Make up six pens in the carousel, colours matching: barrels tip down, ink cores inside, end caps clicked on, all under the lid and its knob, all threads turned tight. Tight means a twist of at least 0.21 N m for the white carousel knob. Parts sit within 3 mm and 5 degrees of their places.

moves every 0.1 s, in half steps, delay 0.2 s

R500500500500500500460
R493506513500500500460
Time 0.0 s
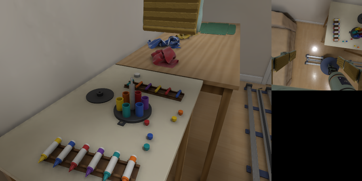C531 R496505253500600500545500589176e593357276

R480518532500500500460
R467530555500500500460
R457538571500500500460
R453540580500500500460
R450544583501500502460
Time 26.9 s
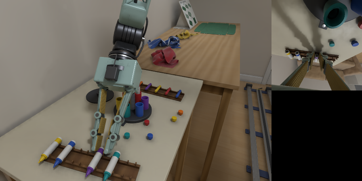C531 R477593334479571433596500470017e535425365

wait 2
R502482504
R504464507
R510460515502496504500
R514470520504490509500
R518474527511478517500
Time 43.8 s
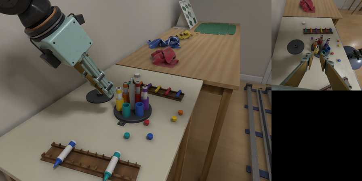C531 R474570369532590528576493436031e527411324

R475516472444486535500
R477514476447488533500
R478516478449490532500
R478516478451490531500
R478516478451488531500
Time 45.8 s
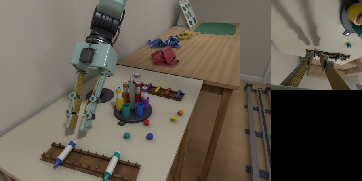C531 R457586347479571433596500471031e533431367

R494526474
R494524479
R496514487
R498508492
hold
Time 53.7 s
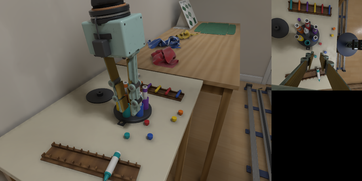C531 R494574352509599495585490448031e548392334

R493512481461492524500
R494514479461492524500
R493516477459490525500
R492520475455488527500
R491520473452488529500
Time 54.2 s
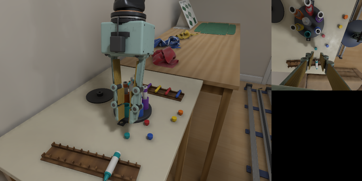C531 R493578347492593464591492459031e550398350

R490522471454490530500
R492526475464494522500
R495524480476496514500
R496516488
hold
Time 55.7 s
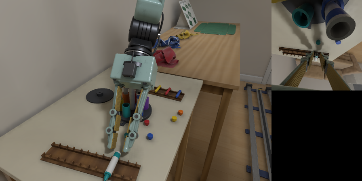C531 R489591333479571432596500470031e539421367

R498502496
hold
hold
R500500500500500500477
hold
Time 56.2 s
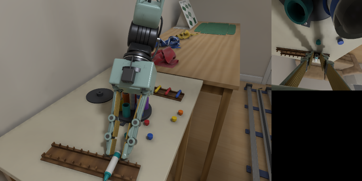C531 R488593331479571432595500470031e539422366

hold
hold
hold
hold
hold
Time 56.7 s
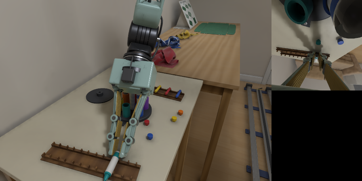C531 R488593331479571432595500470016e539422366

hold
R500480504
R500462509
R501458515507502496500
R501470520516504492500
R502472526529504483500
R502468535543506478500
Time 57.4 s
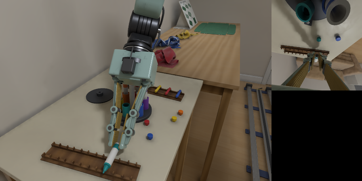C531 R488586334479574436595499468016e543414363

R498468537548508476500
R498472537548508476500
R498476532544506476500
R498478528543504478500
R497480526541504479500
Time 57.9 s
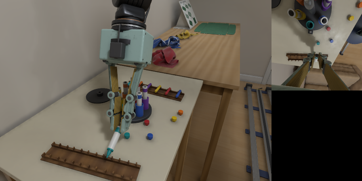C531 R489578343492594466592494461016e548397344

R497480526539506480500
R498480528539506480500
R500480527541506479500
R499480530543506478500
R498480532546508477500
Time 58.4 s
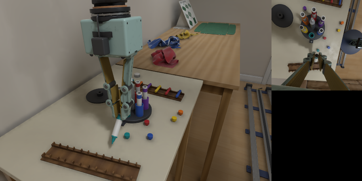C531 R489573350507600497588493454016e547392329

R500478536550508475500
R499472543557508471500
R498466550564508468500
R498468550563508469500
R497472548555508472500
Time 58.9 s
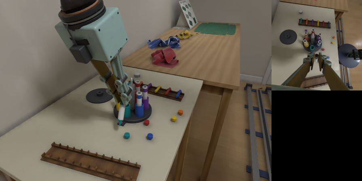C531 R490566360529589535583495444016e537398315

R499482543539504480500
R500494536523502488500
R502500521
R500500509506498499500
hold
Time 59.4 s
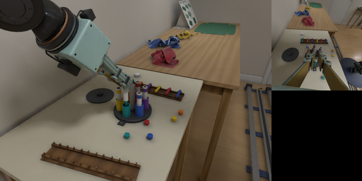C531 R489562370543572555580499440016e526409311

R499500498
hold
hold
R500508500
R500518500
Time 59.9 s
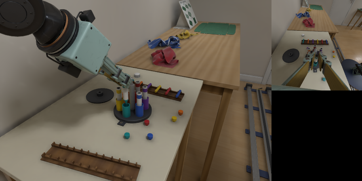C531 R489562370542571557580500440016e526409310

R497528499
R499530498
R500532500
R500530500
R500526500
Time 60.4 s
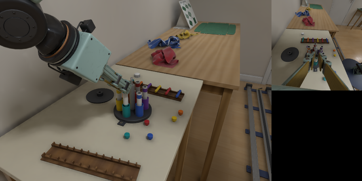C531 R489568369542570557580500440016e523414311

R500520500
R500512500
hold
hold
R500500500498500501510
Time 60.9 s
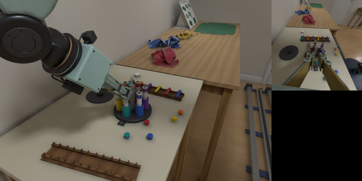C531 R489573370542571557580500440016e521417311

hold
hold
hold
R500500500
hold
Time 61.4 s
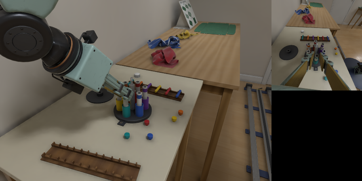C531 R489573369542571556580500440027e521416311

hold
R495482494
R491462487
R495446489
R504442500496500502500
R521440519488500508500
R538440530476500514500
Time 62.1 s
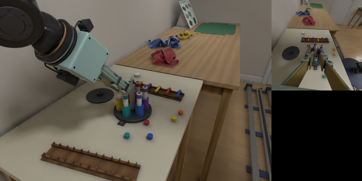C531 R488564368541572556581500441027e526410310

R554456545466498522500
R567476554459498525500
R568494555456498524500
R562506552458498523500
R556512546461498524500
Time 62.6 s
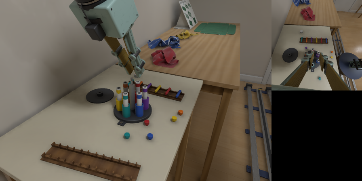C531 R502554379526590534582498443027e551387326

R555514542462498523500
R550514542464498522500
R547518541465498520500
R547520539465498520500
R546522538466498522500
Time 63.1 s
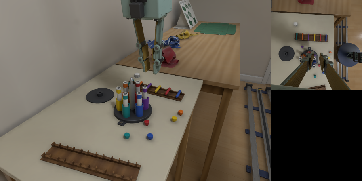C531 R515558390507600505584497446027e570380346

R545524536466498522500
R548526538464498522500
R549528540462496523500
R553530543462496523500
R555534542461496524500
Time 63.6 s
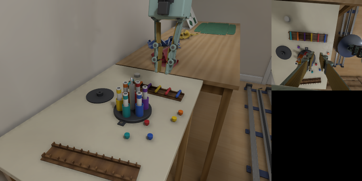C531 R528564400489596476586497449027e582385370

R556538546459498525500
R561542546459498525500
R563550545461498524500
R559558542464498522500
R543558528477498516500
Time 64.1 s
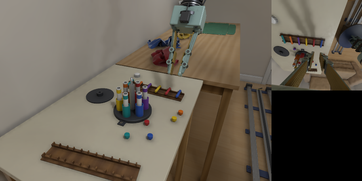C531 R542573411472579445588499453027e595406403

R525554510
R508534498
hold
hold
hold
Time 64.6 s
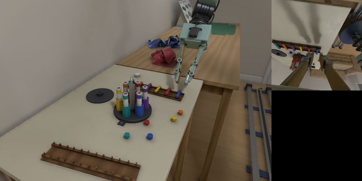C531 R549584415466570437588501453027e599421417

R496508493501500497500
R493518486
R489526479
R488526477
R489522479
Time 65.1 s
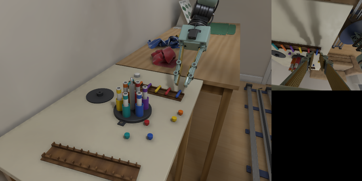C531 R547587412467571437589500453027e597422417

R491520482
R494514487
R496508493
hold
hold
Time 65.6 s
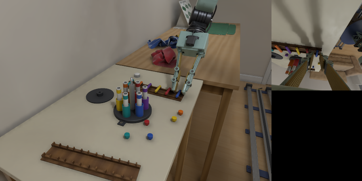C531 R545591408467571437588500453027e594424417

R500500500500500500473
hold
hold
hold
hold
hold
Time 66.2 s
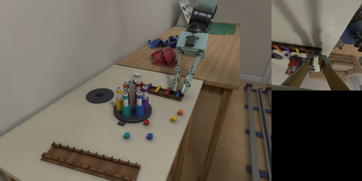C531 R545591408467571437588500453010e594424417

hold
hold
R496484497503500501500
R493466495504498500500
R487460487507496496500
R478466478511494490500
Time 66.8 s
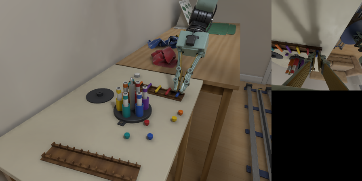C531 R545588408467572438589501454009e594421415

R469470469518494478500
R462466465529492468500
R460468464538492463500
R460468464542490463500
R461470466542490468500
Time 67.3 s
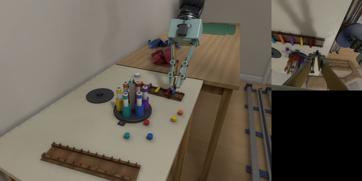C531 R537580400485586452590492457009e583404393

R461470466544490471500
R461472466543490474500
R460472464542492477500
R459472462543494478500
R459470462542494481500
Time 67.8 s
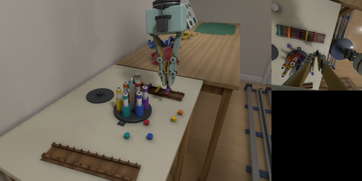C531 R527572391510598486590485460009e568390363

R456472462543494483500
R456474462546494484500
R455474460548494485500
R453474461549492487500
R453476461550492488500
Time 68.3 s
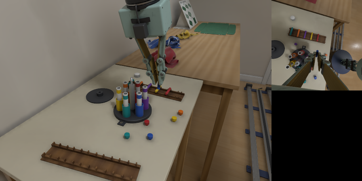C531 R516565381523595523590488459009e555386335

R453478461551492490500
R451486460550492493500
R450494458547492496500
R458510465534494496500
R473524478518496495500
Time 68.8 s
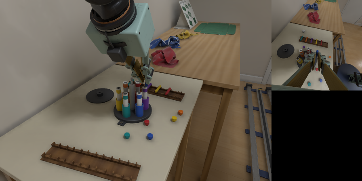C531 R504560371526576559592498461009e540394311

R489524492
R496512497
hold
hold
hold
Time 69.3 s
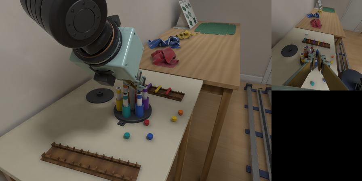C531 R500564368527570566593500463009e533400305

R499504498
R499508498499500503500
R500510500
R500510500
R500510500
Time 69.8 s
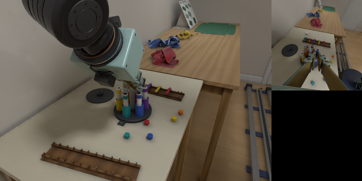C531 R500565368526571566593501463009e532401306

R500510500
R500512500
R500512500
R500512500
R500510500
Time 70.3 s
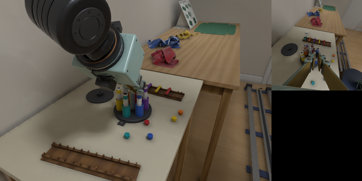C531 R500568368526571565593501463009e531402306

R500510500
R500510500
R500508500
hold
hold
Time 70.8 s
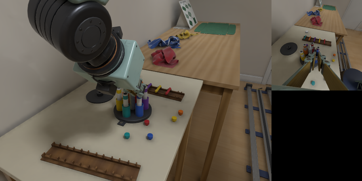C531 R500571368526571565593500463009e529404306

R500498500500500500513
R500500500
hold
hold
hold
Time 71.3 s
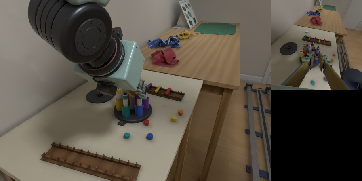C531 R500571368526571565593500463022e529404306

hold
hold
R497482495
R498466492
R505460502496500502500
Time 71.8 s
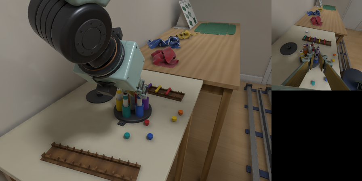C531 R500570367526571566593500463022e530404306

R515470521490500503500
R526480538478502509500
R534488546465504515500
R535496547456504520500
R534502546454502521500
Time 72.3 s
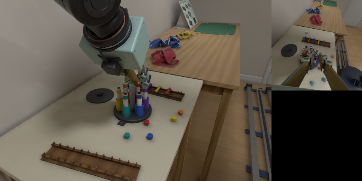C531 R505563373522580555592501462022e542392314

R530502541454502521504
R525502537458502519500
R521504532462502517500
R519506529466502517500
R519506529468502516500
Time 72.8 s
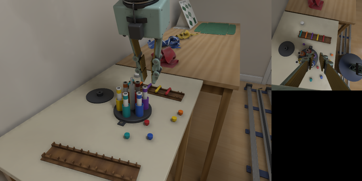C531 R512563383508597523592501460026e561382336

R519506529467502514500
R518508527467502514500
R518508527467502514500
R521508528466504517500
R520510530462504519500
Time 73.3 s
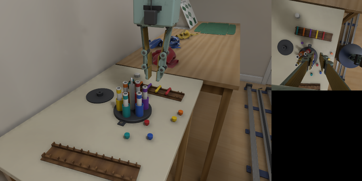C531 R517565389497600496591501458026e572382353

R524512535459502521500
R526514538453502522500
R529514544449502523500
R531516549448504526500
R536518554448504526500
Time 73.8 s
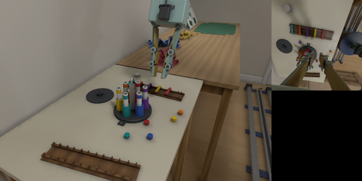C531 R523567399481590462590500456026e581393380

R539522556457504522500
R542528557470502515500
R546538560484502508500
R549552567
R539556550
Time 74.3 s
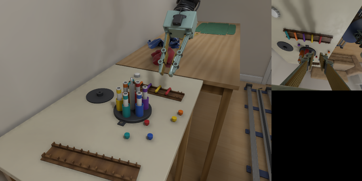C531 R533573413468571438589500454026e591415408

R522554525
R507536505
hold
hold
R500500500
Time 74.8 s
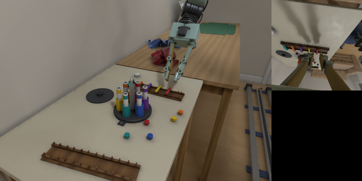C531 R539584420467570437589500454026e594425417

hold
hold
R496508493
R492518484
R489526479
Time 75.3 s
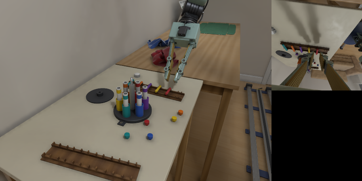C531 R538584420467571437589500454026e593424416

R488526477
R489524479
R490522480
R494514487
R496508493
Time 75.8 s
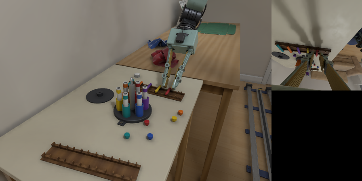C531 R536590415467571437589500454026e590427417

hold
hold
hold
R500500500500500500474
hold
hold
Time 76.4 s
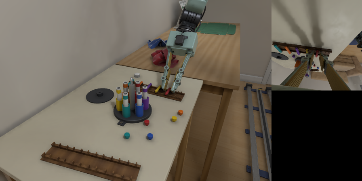C531 R535592413467571437589500454026e589428416

hold
hold
hold
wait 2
R496480497
R494462496501498502500
